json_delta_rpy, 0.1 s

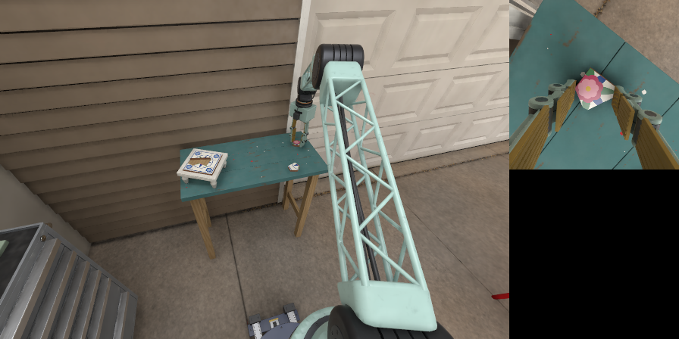R 1012 -336 34, 0 0 -100, -88 -48 0, 59. Camera 59 189 800, 70 -18 -69, -26 -97 0

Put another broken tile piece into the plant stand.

{"arm": {"position": {"x": -1.0, "y": 5.8, "z": 6.5}, "grip": 0.28}}
